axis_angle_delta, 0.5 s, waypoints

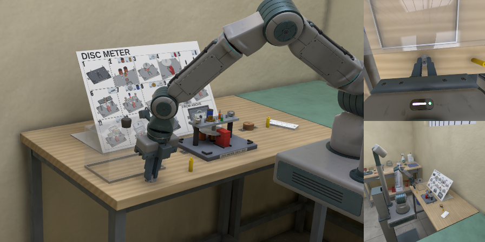R 372 490 20, 22 0 -98, 0 -100 0, 12. Base. Camera -737 1322 631, 73 -61 -31, -63 -78 5

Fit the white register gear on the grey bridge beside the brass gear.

position: 0.1 -0.4 3.0; rotation: -0.09 0.34 0.93 0.8; gripper: 0.9
base: 0.0 0.0 0.0
